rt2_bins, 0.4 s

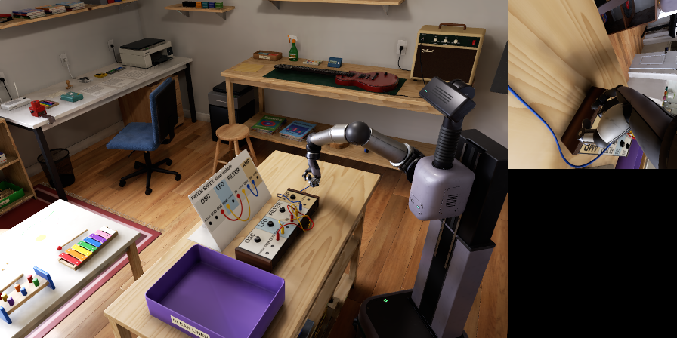R 440 -354 79, 53 -9 -84, -38 87 -33, 13, tips 14 21 90, 14 57 91, 6 37 62, -8 34 56. Base. Camera 911 1057 1068, -14 -84 -52, -98 18 -4

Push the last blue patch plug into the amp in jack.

0 116 102 114 113 176 148 212 128 128 128 128 128 128 128 128 128 128 128 128 128 128 128
